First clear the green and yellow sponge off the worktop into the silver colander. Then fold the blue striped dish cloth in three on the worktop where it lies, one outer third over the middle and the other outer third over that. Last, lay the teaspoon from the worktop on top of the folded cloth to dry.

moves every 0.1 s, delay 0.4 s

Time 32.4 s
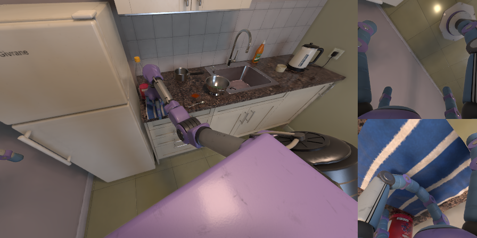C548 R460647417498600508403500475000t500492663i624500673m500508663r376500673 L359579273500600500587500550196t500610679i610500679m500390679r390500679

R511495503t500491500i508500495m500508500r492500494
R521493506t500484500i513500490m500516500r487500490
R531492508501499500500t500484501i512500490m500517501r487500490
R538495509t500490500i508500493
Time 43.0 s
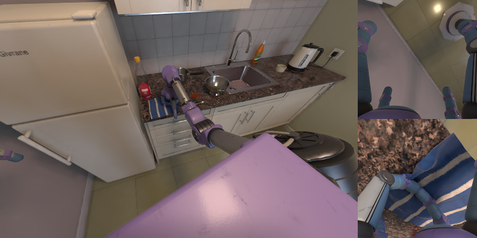C548 R486651424498600508403500475000t500492662i637500665m500508661r363500665 L359579273500600500587500550196t500610679i610500679m500390679r390500679

Ri492500505r508500505
Rr506500503
R500499500r504500502
R499493499
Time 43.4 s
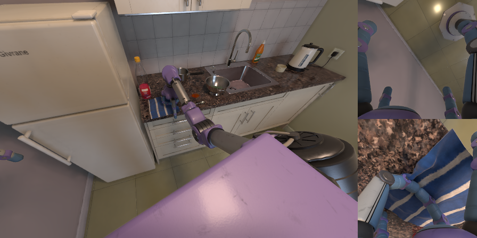C548 R486651424498600508403500475000t500492662i627500671m499507661r373500671 L359579273500600500587500550196t500610679i610500679m500390679r390500679

R497487499r504500502
R496482499500499501500
R497482499r503500501
R498489500500500500500
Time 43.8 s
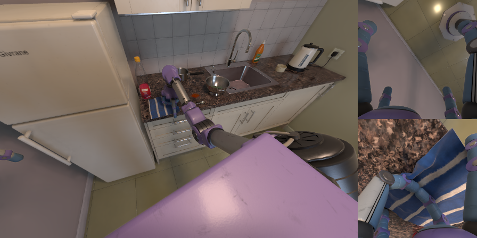C548 R486650424498600508403500475000t500491663i621500675m499507661r378500674 L359579273500600500587500550196t500610679i610500679m500390679r390500679

R499496500r502500501
Rr502500501
hold
hold
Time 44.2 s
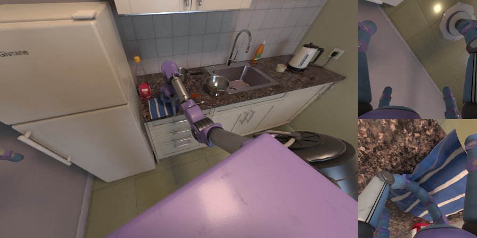C548 R485643424497600508403499475000t500491663i621500676m499507661r382500676 L359579273500600500587500550196t500610679i610500679m500390679r390500679

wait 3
R493493498
R485487496
R476484494
R472487493
